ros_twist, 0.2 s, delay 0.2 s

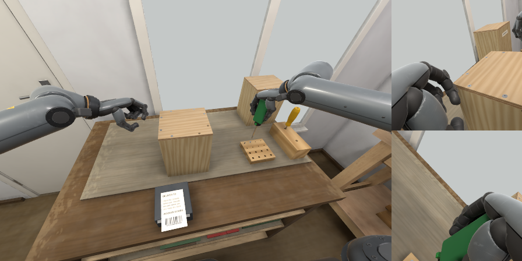R 572 -336 218, 1 1 -100, 96 29 1, 34, tips 5 20 122, 25 68 124, 6 74 124, -15 76 121. L 540 125 253, -2 -46 -89, -82 52 -25, 8, tips 17 -30 107, 25 -64 109, 6 -44 75, -13 -40 66. Base. Head -8 43. Camera 133 -12 575, 73 -10 -68, -14 -99 0

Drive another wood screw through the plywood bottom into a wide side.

right_twist: {linear: {x: -0.002, y: 0.000, z: 0.000}, angular: {x: 0.00, y: 0.00, z: 0.00}}
right_gripper: {position: 0.020}
right_thumb: {thumb_x: 0.000, thumb_y: 0.000, thumb_z: 0.000}
right_index: {index_x: 0.000, index_y: 0.000, index_z: 0.000}
right_middle: {middle_x: 0.000, middle_y: 0.000, middle_z: 0.000}
right_ring: {ring_x: 0.000, ring_y: 0.000, ring_z: 0.000}
left_twist: {linear: {x: 0.000, y: 0.000, z: 0.000}, angular: {x: 0.00, y: 0.00, z: 0.00}}
left_gripper: {position: 0.008}
left_thumb: {thumb_x: 0.000, thumb_y: 0.000, thumb_z: 0.000}
left_index: {index_x: 0.000, index_y: 0.000, index_z: 0.000}
left_middle: {middle_x: 0.000, middle_y: 0.000, middle_z: 0.000}
left_ring: {ring_x: 0.000, ring_y: 0.000, ring_z: 0.000}
cmd_vel: {linear: {x: 0.000, y: 0.000}, angular: {z: 0.00}}
head: {pan: 0.00, tilt: 0.00}
